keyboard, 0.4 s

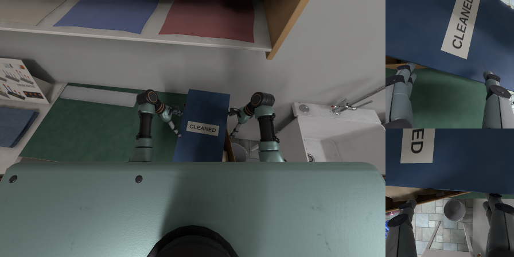R 220 678 327, -34 94 -4, 7 7 100, 126, tips 0 -75 145, 12 74 147, -12 74 147. L -75 661 324, 53 84 -11, 2 -14 -99, 126, tips 0 75 146, 12 -73 147, -12 -74 146. Base. Head 0 66. Camera 819, 0 91 41, 100 0 0

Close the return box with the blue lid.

R> d13 f4 s1 j1 L> d12 f2 k1 l2 index 0 -1 -1
